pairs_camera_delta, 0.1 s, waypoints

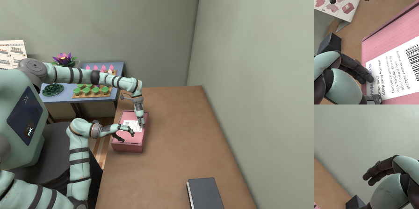R -133 144 671, 68 58 45, 74 -53 -42, 53, tips 13 6 104, 18 72 105, 3 72 105. L -94 97 835, 3 74 68, -33 -63 70, 26, tips 12 -22 104, 18 -56 104, 2 -66 105. Base. Camera 725, -1 -73 -68

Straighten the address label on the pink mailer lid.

R: position x=+2 y=-1 z=+1 rotation rx=-0.1 ry=-0.1 rz=+0.1 grip=+1 thumb thumb_x=+0 thumb_y=+0 thumb_z=+0 middle middle_x=+0 middle_y=-1 middle_z=+0 | L: position x=-1 y=-43 z=-13 rotation rx=+0.6 ry=-0.4 rz=+0.6 grip=+28 thumb thumb_x=+1 thumb_y=+19 thumb_z=+1 index index_x=+0 index_y=-20 index_z=+2 middle middle_x=+1 middle_y=-11 middle_z=+1 | base forward=+0 left=+0 turn_left=+0.0
